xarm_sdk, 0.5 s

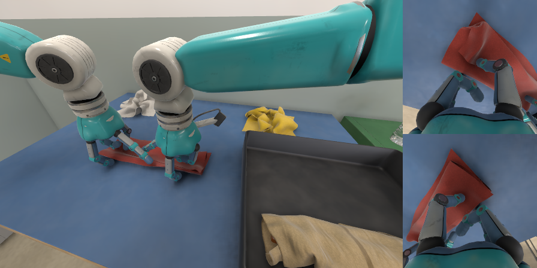R 389 106 15, 9 0 -100, -98 18 -8, 30, tips 0 -21 123, -18 0 79, 0 22 123, -101 0 103. L 399 277 16, 10 -1 -100, 98 -18 10, 36, tips 0 25 123, -17 0 79, 0 -25 123, -98 0 106. Base. Head 11 35. Camera 163 17 276, 80 16 -58, 20 -98 0
right.set_servo_cartesian([389.1, 106.2, 15.3, -175.1, 0.9, -100.6])
right.set_gripper_position(203)
right.move_thumb(0.0, -21.4, 122.9)
right.move_index(-17.7, 0.0, 79.5)
right.move_middle(0.0, 22.2, 123.0)
right.move_ring(-101.5, 0.0, 103.2)
left.set_servo_cartesian([398.7, 277.2, 16.0, 174.4, -0.6, 79.6])
left.set_gripper_position(246)
left.move_thumb(0.0, 24.8, 123.4)
left.move_index(-17.0, 0.0, 79.2)
left.move_middle(0.0, -25.1, 123.0)
left.move_ring(-98.2, 0.0, 106.3)
base.move(0.0, 0.0, 0.0)
head.move(11.5, 35.4)

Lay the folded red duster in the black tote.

right.set_servo_cartesian([388.8, 106.3, 14.1, -175.1, 0.9, -100.6])
right.set_gripper_position(200)
right.move_thumb(0.0, -21.3, 122.9)
right.move_index(-17.8, 0.0, 79.2)
right.move_middle(0.0, 22.0, 122.8)
right.move_ring(-101.4, 0.0, 102.9)
left.set_servo_cartesian([398.3, 277.2, 14.3, 174.4, -0.6, 79.6])
left.set_gripper_position(237)
left.move_thumb(0.0, 21.7, 123.9)
left.move_index(-16.9, 0.0, 79.2)
left.move_middle(0.0, -24.9, 123.1)
left.move_ring(-98.1, 0.0, 106.7)
head.move(11.4, 35.5)
